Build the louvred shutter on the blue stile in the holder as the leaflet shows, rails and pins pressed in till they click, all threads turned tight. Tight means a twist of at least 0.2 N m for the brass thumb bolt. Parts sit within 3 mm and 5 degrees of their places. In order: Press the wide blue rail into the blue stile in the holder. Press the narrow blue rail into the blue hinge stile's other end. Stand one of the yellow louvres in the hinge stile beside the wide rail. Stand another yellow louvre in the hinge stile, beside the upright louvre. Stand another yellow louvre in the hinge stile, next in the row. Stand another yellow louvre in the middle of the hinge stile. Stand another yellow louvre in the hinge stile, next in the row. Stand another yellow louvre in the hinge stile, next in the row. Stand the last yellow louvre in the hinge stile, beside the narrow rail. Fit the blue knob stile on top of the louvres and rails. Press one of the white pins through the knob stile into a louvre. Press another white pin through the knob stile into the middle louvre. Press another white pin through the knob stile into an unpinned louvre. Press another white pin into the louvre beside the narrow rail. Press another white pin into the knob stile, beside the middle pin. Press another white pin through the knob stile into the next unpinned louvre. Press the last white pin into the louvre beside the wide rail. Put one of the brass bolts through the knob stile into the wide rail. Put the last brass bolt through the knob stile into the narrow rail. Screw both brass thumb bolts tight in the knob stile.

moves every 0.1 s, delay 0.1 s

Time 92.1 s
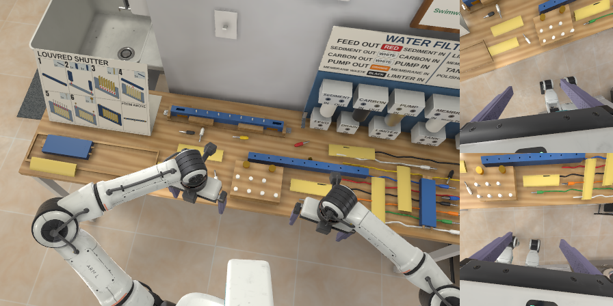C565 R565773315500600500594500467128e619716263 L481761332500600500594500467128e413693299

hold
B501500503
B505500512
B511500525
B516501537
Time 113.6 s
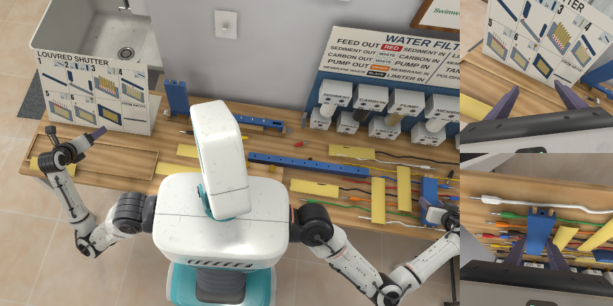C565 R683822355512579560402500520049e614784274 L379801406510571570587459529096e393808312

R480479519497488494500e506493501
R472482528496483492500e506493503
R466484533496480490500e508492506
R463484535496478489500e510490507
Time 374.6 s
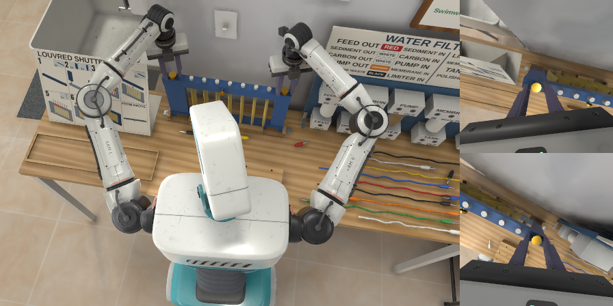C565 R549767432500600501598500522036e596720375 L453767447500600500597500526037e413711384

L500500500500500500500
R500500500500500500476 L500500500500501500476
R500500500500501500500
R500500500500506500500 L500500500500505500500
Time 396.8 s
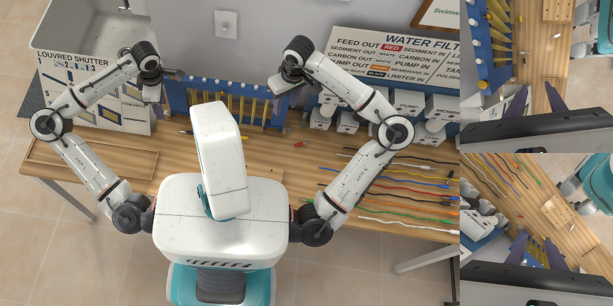C565 R544750404500600501413500451047e602702359 L447763409500600500500500400047e387714368

hold
hold
hold
hold
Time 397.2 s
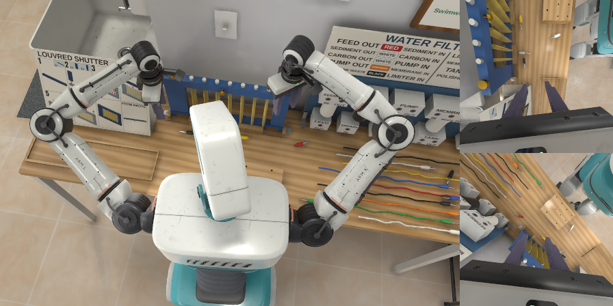C565 R544750404500600501413500451047e602702359 L447763409500600500500500400047e387714368

done
